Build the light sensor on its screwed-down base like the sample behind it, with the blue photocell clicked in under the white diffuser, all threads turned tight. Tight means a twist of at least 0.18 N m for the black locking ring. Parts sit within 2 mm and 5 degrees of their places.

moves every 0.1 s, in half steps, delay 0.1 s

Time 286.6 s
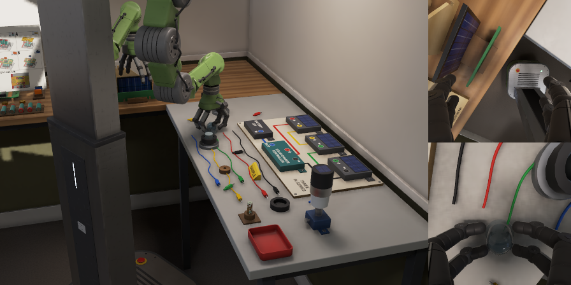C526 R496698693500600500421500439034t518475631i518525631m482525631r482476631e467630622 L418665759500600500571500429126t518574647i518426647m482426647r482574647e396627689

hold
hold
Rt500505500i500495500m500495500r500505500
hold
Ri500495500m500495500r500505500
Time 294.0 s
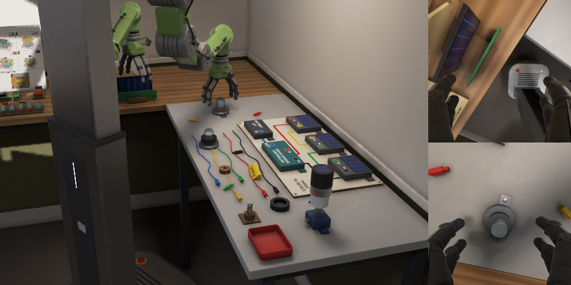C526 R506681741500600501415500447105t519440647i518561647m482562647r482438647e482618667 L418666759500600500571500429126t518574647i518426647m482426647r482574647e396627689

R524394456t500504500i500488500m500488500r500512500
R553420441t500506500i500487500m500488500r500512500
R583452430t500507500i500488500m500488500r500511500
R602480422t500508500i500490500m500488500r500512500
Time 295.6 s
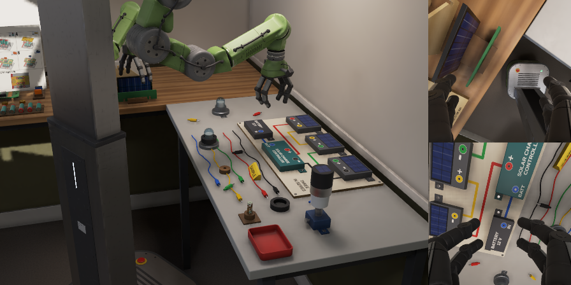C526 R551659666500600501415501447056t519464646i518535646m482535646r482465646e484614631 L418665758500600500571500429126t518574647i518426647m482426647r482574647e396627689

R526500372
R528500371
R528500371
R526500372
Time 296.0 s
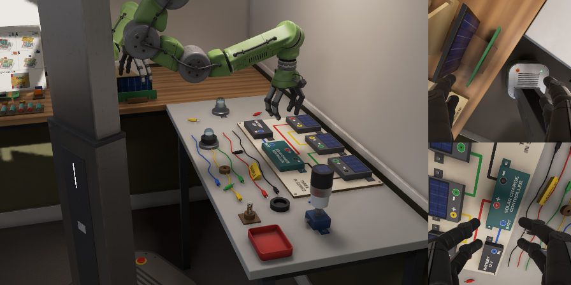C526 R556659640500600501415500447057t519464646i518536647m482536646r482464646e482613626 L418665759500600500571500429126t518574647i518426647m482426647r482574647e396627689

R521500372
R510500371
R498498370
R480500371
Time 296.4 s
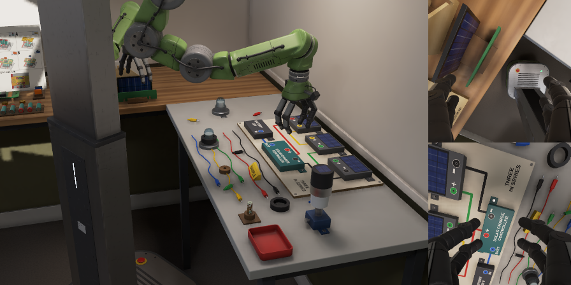C526 R561659613500600501415500447057t519464646i518536647m482536646r482464646e486611621 L419665758500600500571500429126t518574647i518426647m482426647r482574647e396627689

R466500373
R453500378
R445502385e487506480
R446512395
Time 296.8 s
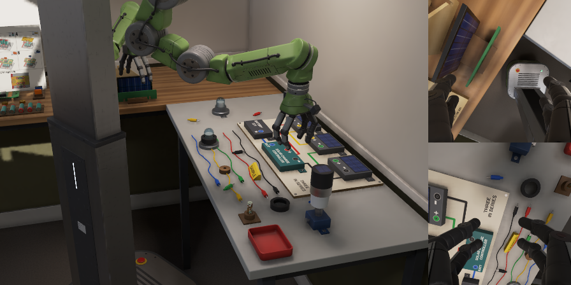C526 R555659587500600501415501447057t519464646i518536647m482536646r482464646e485610616 L419665758500600500571500429126t518574647i518426647m482426647r482574647e396627689

R452528408
R468554433
R483574459
R496586479
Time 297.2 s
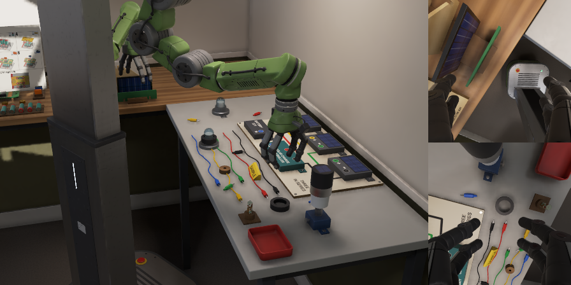C526 R545665568500600501415501447057t519464646i518536647m482536646r482464646e483613612 L418665758500600500570500429126t518574647i518426647m482426647r482574647e396627689

R501588488
R501578493
R500560496
R499532498
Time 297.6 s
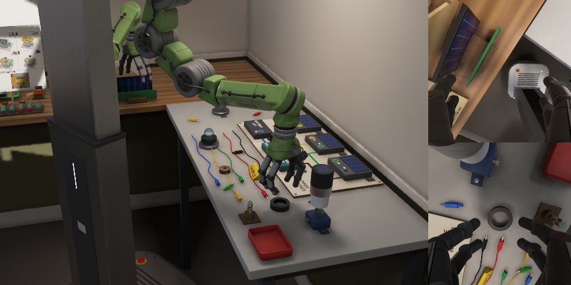C526 R545682564500600501415500447057t519464646i518536647m482536646r482464646e484619610 L419665758500600500571500429126t518574647i518426647m482426647r482574647e396627689

R500510500
R498500501
hold
hold
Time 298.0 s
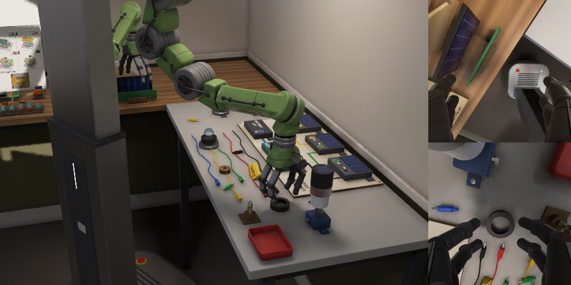C526 R545687564500600500415500447057t519464646i518536647m482536646r482464646e484621610 L419665758500600500571500429126t518574647i518426647m482426647r482574647e396627689

hold
hold
R496498502
hold
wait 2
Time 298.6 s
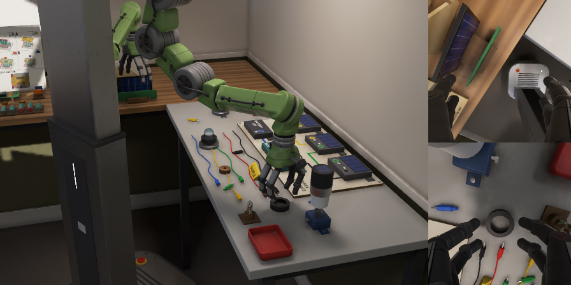C526 R545687564500600500415500447057t519464646i518536647m482536646r482464646e484621611 L419665758500600500571500429126t518574647i518426647m482426647r482574647e396627689

R499518498
R499538498
R497544499
R499536498
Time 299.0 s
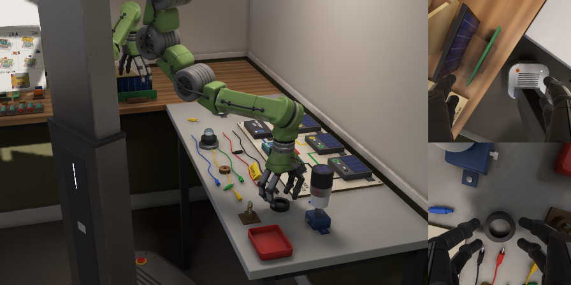C526 R545692564500600500415500447057t519464646i518536647m482536646r482464646e484622610 L418665758500600500571500429126t518574647i518426647m482426647r482574647e396627689

R498522501
hold
hold
Rt500503500i500497500m500497500r500503500
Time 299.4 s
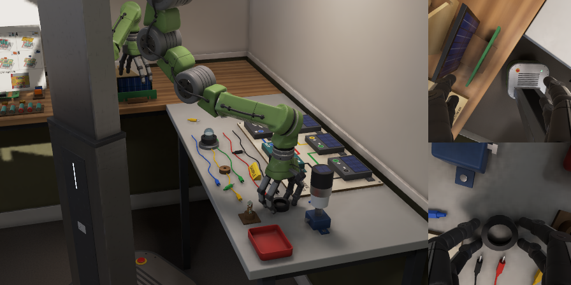C526 R545696564500600500415500447057t519464646i518536647m482536646r482464646e484623610 L419665758500600500571500429126t518574647i518426647m482426647r482574647e396627689

Rt500505500i500495500m500495500r500505500
Rt500505500i500495500
Rt500505500i500495500m500495500r500505500
Rt500505500i500495500m500495500r500505500
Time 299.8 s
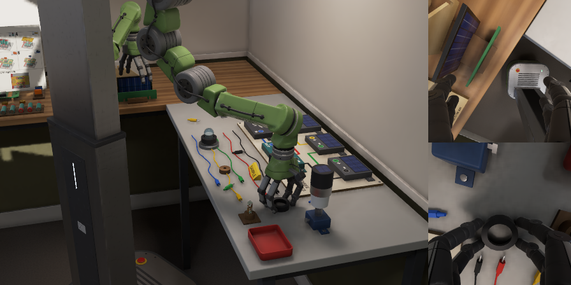C526 R545696564500600500415500447048t519468647i518532647m482532646r482468646e484623610 L419665758500600500571500429126t518574647i518426647m482426647r482574647e396627689

Rt500505500i500495500r500505500
Rt499500500i500499500m500500501r500505500
Rt500503499i500495499m500495499r500504499
Rt500507498i500489497m500489497r500508498
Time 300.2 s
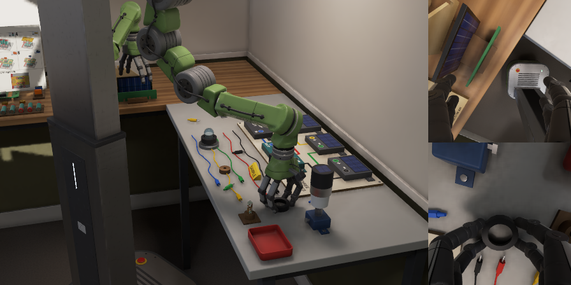C526 R545696564500600500415500447044t518471647i518530647m482530647r482472647e484623610 L418665758500600500571500429126t518574647i518426647m482426647r482574647e396627689

Rt500510498i500484496m500485496r500513497
R499496498t500509498r500513497
R499480498i500487497
R498462501m500488497
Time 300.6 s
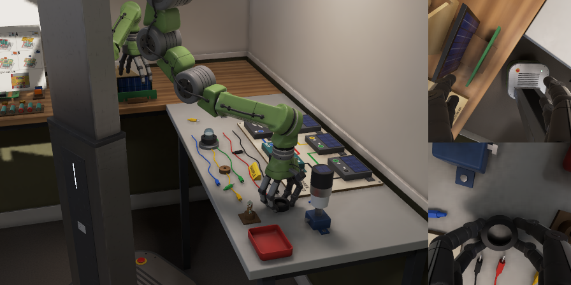C526 R545695564500600500415500447040t518472646i518528646m482528646r482472646e484623610 L419665758500600500571500429126t518574647i518426647m482426647r482574647e396627689

R498450501
R498450501
R498468501
R498488501
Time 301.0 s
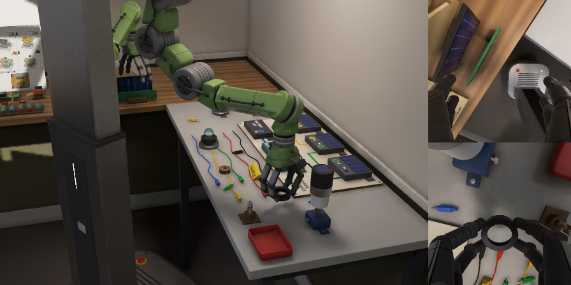C526 R545686564500600500415500447040t519472646i518528646m482528646r482472646e484621611 L418665758500600500571500429126t518574647i518426647m482426647r482574647e396627689

hold
hold
R497472506500492500500
R495440516500484500500
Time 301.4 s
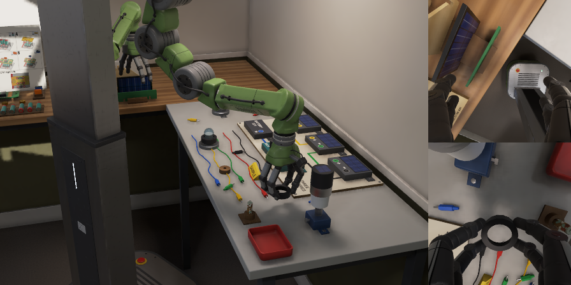C526 R545685564500600500415500447040t519472646i518528646m482528646r482472646e484620611 L419665758500600500571500429126t518574647i518426647m482426647r482574647e396627689

R497412529500478500500
R500402543500472500500
R520416569500470500500
R541446592501468502500
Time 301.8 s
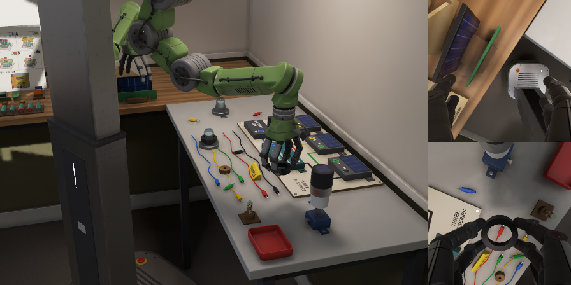C526 R545667571501600499426500433040t519472646i518528646m482528646r482472646e481615613 L418665758500600500570500429126t518574647i518426647m482426647r482574647e396627689

R557474606501468502500
R560492611503468501500
R551500616503468501500
R538500620502468499500
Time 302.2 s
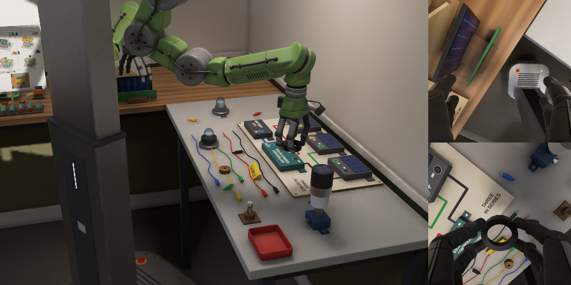C526 R557662593500600499443499418040t519472646i518528646m482528646r482472646e484612617 L419665758500600500570500429126t518574647i518426647m482426647r482574647e396627689

R520498625502470499500
R503498627502470499500
R487500626502468499500
R476500627502468499500
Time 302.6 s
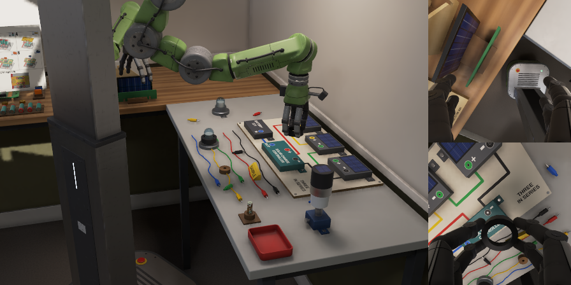C526 R560662619500600499463499407040t519472646i518528646m482528646r482472646e485612622 L419665758500600500571500429126t518574647i518426647m482426647r482574647e396627689

R471500626502468499500
R470500624503468501500e487498518
R470500624503468501500e497496520
R471500623503468501500e503498523
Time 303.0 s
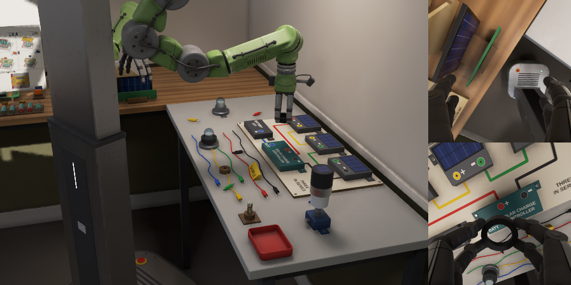C526 R555662646500600499485499401040t519472646i518528646m482528646r482472646e481613626 L418665758500600500571500429126t518574647i518426647m482426647r482574647e396627689

R472500625502468499500e509502527
R471500626502468499500e514500531
R470498624503470501500
R470498624503470501500
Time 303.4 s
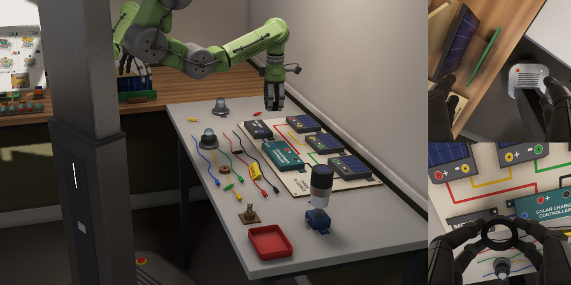C526 R549662672501600499508499400040t519472646i518528646m482528646r482472646e483612632 L419665759500600500570500429126t518574647i518426647m482426647r482574647e396627689

R470500624503468501500
R467500623503468501500
R459498620503468501500
R448498617502468499500
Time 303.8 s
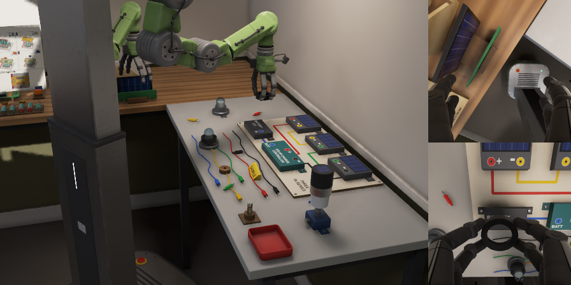C526 R543662698500600499530499405040t519472646i518528646m482528646r482472646e488611643 L419665759500600500570500429126t518574647i518426647m482426647r482574647e396627689

R435500610502468499500
R422500601503468501500
R410498592503468501500
R405498581503470501500
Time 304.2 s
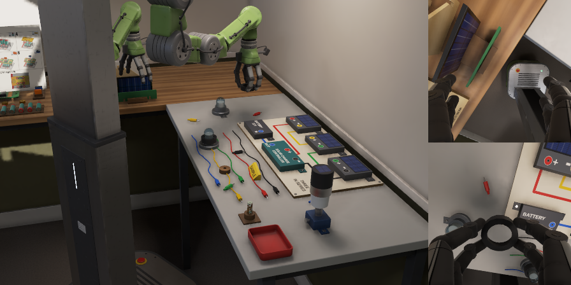C526 R528662720500600499552499414040t519472646i518528646m482528646r482472646e488609655 L418665759500600500571500429126t518574647i518426647m482426647r482574647e396627689

R405504574503472501500
R412514566503476501500
R431536554502486499500
R454556542
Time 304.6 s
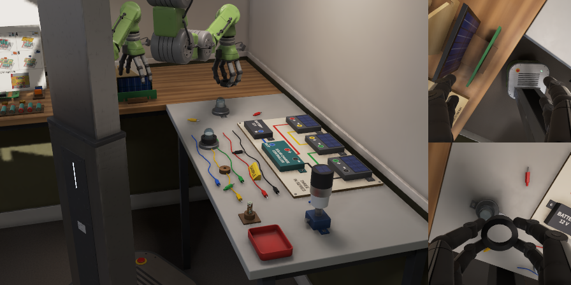C526 R510664736500600499567499425040t519472646i518528646m482528646r482472646e483608663 L418665759500600500571500429126t518574647i518426647m482426647r482574647e396627689

R477564525
R491556514
R497534504
R502510499503500501500
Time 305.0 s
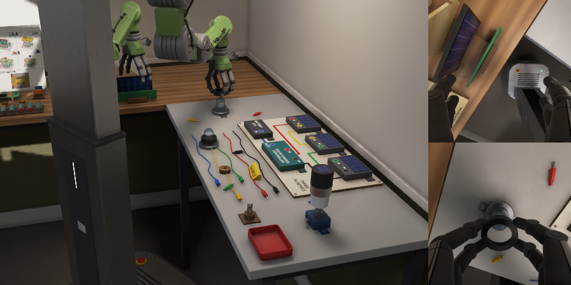C526 R505677741500600499567499426040t519472646i518528646m482528646r482472646e481612668 L418666759500600500571500429126t518574647i518426647m482426647r482574647e396627689

hold
R500498496
R499502498
R501516497
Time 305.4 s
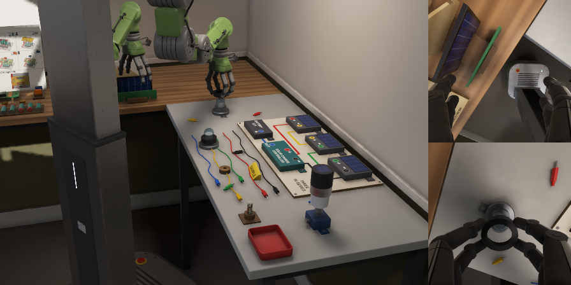C526 R505677741500600500567500426040t519472646i518528646m482528646r482472646e481613667 L418665759500600500571500429126t518574647i518426647m482426647r482574647e396627689

R505532497
R504538495
R501534497500504500500
R499524498500520500500
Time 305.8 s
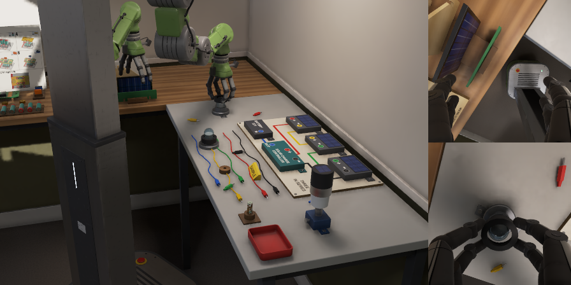C526 R506684741500600500567500426040t519472646i518528646m482528646r482472646e482614668 L418666759500600500571500429126t518574647i518426647m482426647r482574647e396627689

R499514498502540499500
R498510496502568499500
R500510496500592500500
R501512497500610500500
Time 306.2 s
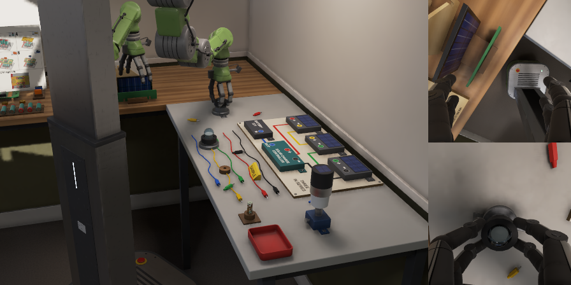C526 R505687741500600500536500407040t519472646i518528646m482528646r482472646e482616668 L418665759500600500571500429126t518574647i518426647m482426647r482574647e396627689

R502508499502618499500
R499510498502620499500
R498508496500620500500
R499504498500620500500
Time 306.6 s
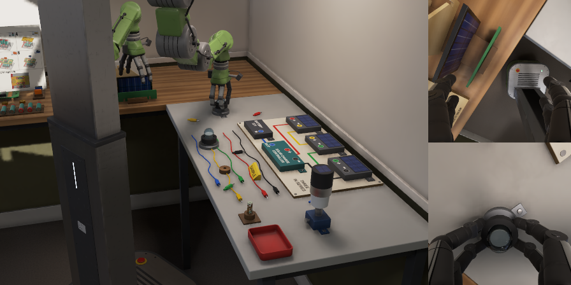C526 R506690741500600500454500411040t519472646i518528646m482528646r482472646e482619668 L418666759500600500571500429126t518574647i518426647m482426647r482574647e396627689

R499502498500620500500
R499502498500618500500
R501500497500618500500
R501500497500620500500
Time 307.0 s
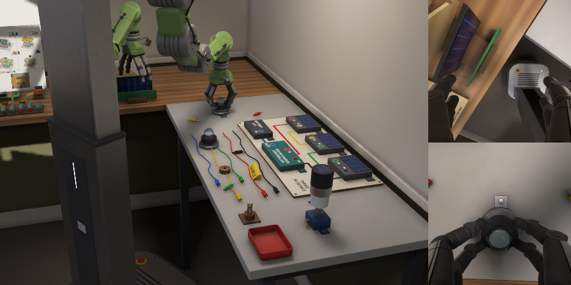C526 R506690741500600500403500478040t519472646i518528646m482528646r482472646e482621668 L418665759500600500571500429126t518574647i518426647m482426647r482574647e396627689

R501500497500620500500
R499498498500620500500
R499498498502618499500
R501500497502618499500
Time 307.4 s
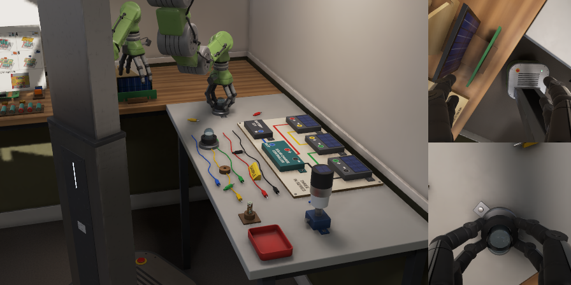C526 R506690741500600499420501560040t519472646i518528646m482528646r482472646e482622668 L418666759500600500571500429126t518574647i518426647m482426647r482574647e396627689

R501500497501620502500
R501500497501620502500
R499498498500618500500
R499498498500620500500
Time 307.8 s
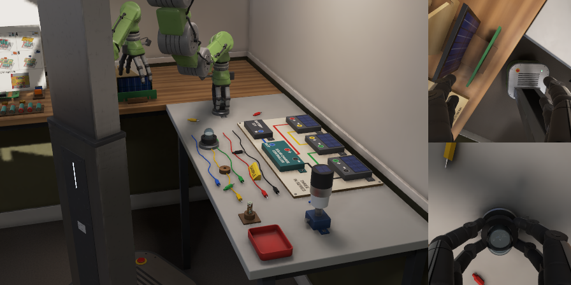C526 R506690741500600500493500600040t519472646i518528646m482528646r482472646e482623668 L418665759500600500571500429126t518574647i518426647m482426647r482574647e396627689

R499500498502612499500
R501498497502572499500
hold
hold
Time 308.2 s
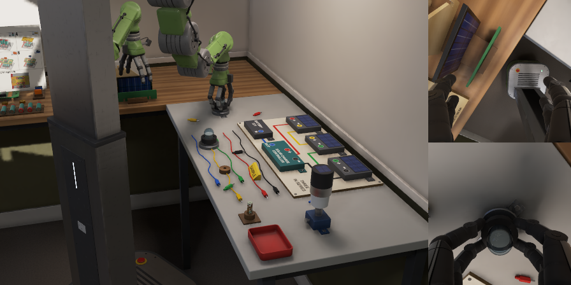C526 R506690741500600500554500584040t519472646i518528646m482528646r482472646e482624667 L418665759500600500571500429126t518574647i518426647m482426647r482574647e396627689

R499498498500500500500
Rt500509497i500489497r500513496
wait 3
R501498497
hold
hold
R501496497500496500500t500504499i500494499m500494499r500507498
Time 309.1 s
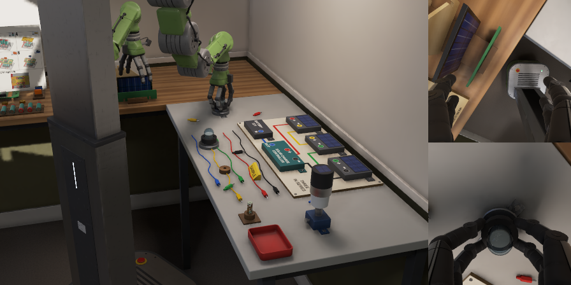C526 R506690741500600500555500584040t519472646i518528646m482528646r482473646e482624667 L418665759500600500571500429126t518574647i518426647m482426647r482574647e396627689

R501496497500492500500t499500500i500500501m500499500r500501500
R501496497500484500500t500499500i500501500m500501500r500499500
R500498496500470500500t500499500i500501500m500502500r500499500
R500498496500436500500t500498500i500502500m500502500r500498500
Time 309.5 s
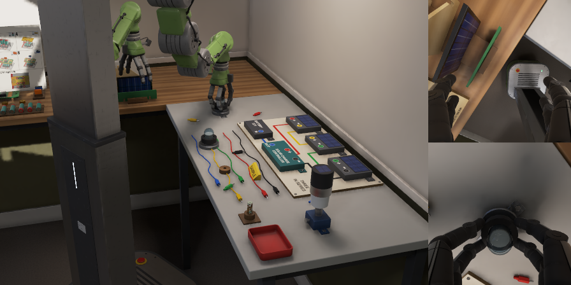C526 R506690741500600500549500587043t519471646i518530647m482529646r482471646e482624667 L418666759500600500571500429126t518574647i518426647m482426647r482574647e396627689

R499498498500404500500t500497500i500502500m500503500r500498500
R499498498500386500500t500495500i500505499m500505500r500495500
R498500496500382500500i500504499m500504500
R499500498500382500500
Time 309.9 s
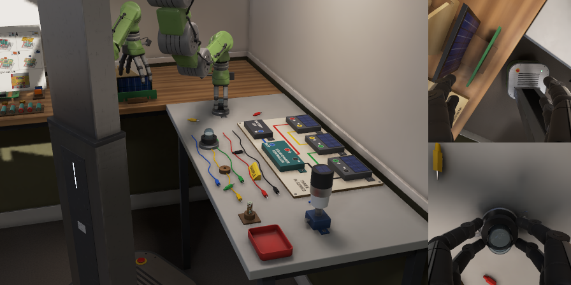C526 R506690741500600500491500600049t519468646i518532647m482532646r482469646e482624668 L418665759500600500571500429126t518574647i518426647m482426647r482574647e396627689

R499500498500384500500i500501500
R499498498500384500500
R500498496500382500500
R500498496500382500500
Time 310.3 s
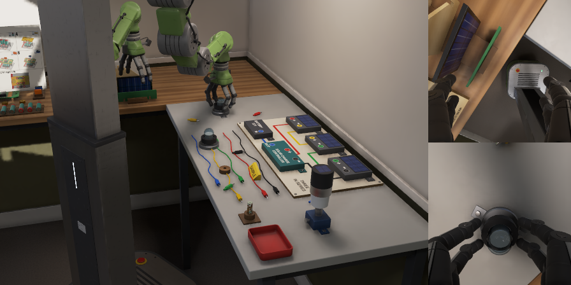C526 R506690741500600500419500559054t519465646i518535646m482534646r482466646e482623667 L418666759500600500571500429126t518574647i518426647m482426647r482574647e396627689

R501498497500384500500
R499498498500384500500
R498500496500384500500
R499498498500382500500
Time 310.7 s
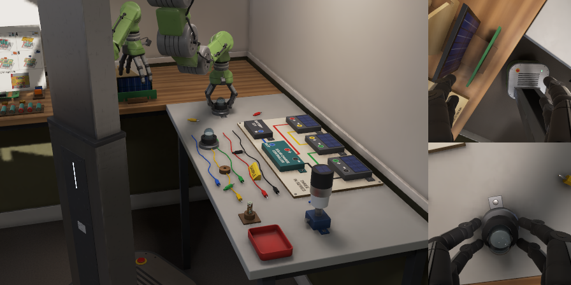C526 R506690741500600500402500478054t519465646i518535646m482534646r482466646e482622667 L418665759500600500571500429126t518574647i518426647m482426647r482574647e396627689

R501498497500382500500
R501498497500384500500
R501500497500384500500
R499498498502382499500
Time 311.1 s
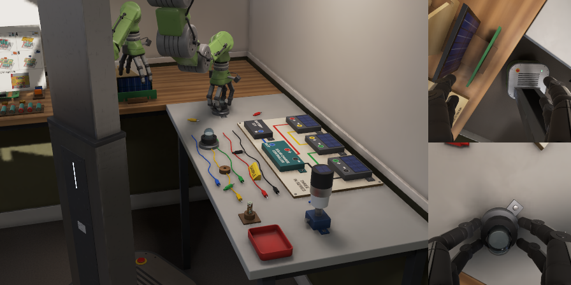C526 R506690741500600500452500412054t519465646i518535646m482534646r482466646e482620668 L418666759500600500571500429126t518574647i518426647m482426647r482574647e396627689

R499498498502382499500
R498500496500384500500
R499498498500382500500
R501498497500382500500
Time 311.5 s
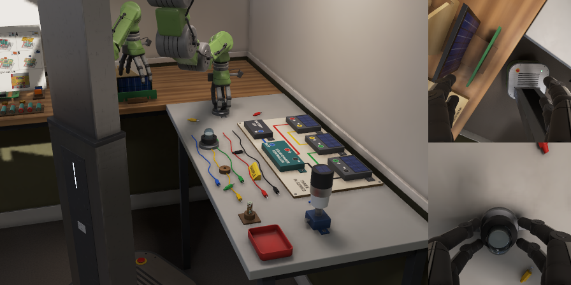C526 R506690741500600500534500406054t519465646i518535646m482534646r482466646e482619668 L418665759500600500571500429126t518574647i518426647m482426647r482574647e396627689

R501498497500382500500
R501500497500384500500
R499498498500384500500
R499498498500384500500
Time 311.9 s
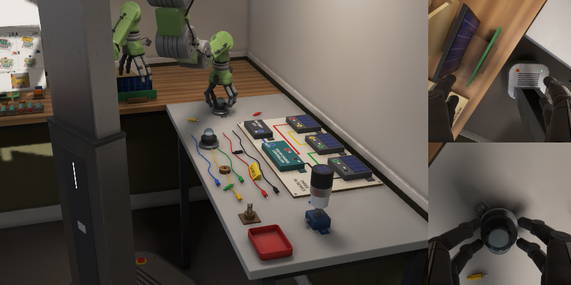C526 R506690741500600500593500464054t519465646i518535646m482534646r482466646e482617668 L418666759500600500571500429126t518574647i518426647m482426647r482574647e396627689

R498498496500390500500
R501498497500430500500
R501498497500474500500
hold
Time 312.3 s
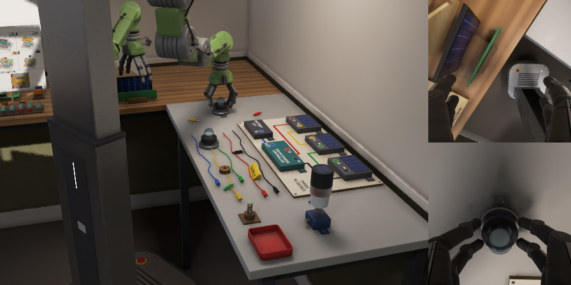C526 R506690741500600500594500534054t519465646i518535646m482534646r482466646e482615668 L418665759500600500571500429126t518574647i518426647m482426647r482574647e396627689

R499498498
Rt500502500i500498500m500497500r500502500
Rt500504500i500495500m500495500r500505500
Rt500505500
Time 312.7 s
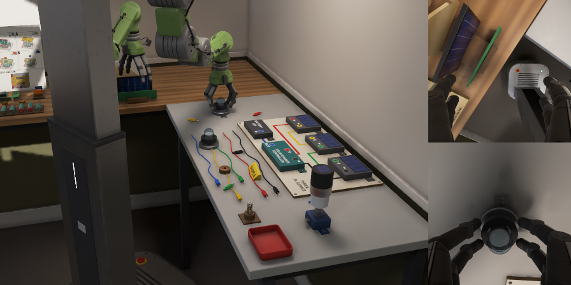C526 R506690741500600500594500535052t519466646i518535646m482533646r482466646e482615668 L418666759500600500571500429126t518574647i518426647m482426647r482574647e396627689

Rt500504500i500495500m500495500r500505500
Rt500504500i500495500m500495500r500505500
Rt500504500m500495500r500505500
Rt500501500i500498500m500498500r500502500
Rt500504499i500493498m500493498r500507498
Rt500508498i500488497m500488497r500512497
